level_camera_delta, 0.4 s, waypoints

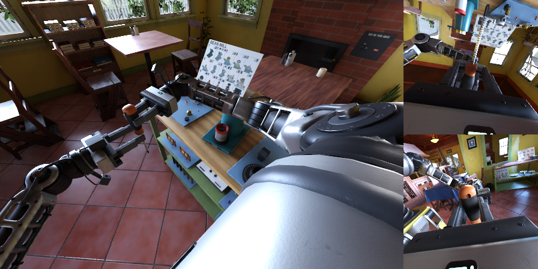R -191 269 312, -61 6 -79, -79 0 61, 33. L -199 318 302, 69 3 73, -73 0 69, 52. Base. Head -42 47. Camera 1341, 0 73 68, 100 0 0

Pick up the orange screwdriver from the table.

R500500500500500500490 L511501513499500500462
